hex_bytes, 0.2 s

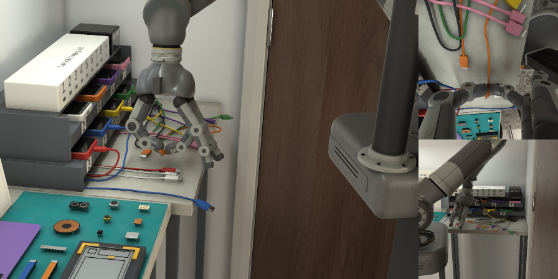R -67 533 1186, 0 98 -21, 97 -5 -22, 2, tips 0 -13 157, 30 102 174, 0 12 160, -30 95 176. Base. Camera 1415, 2 39 92, 100 -4 0

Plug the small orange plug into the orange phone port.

8307F48337F78037D7FFF800800800800800800800800800800800800800800800
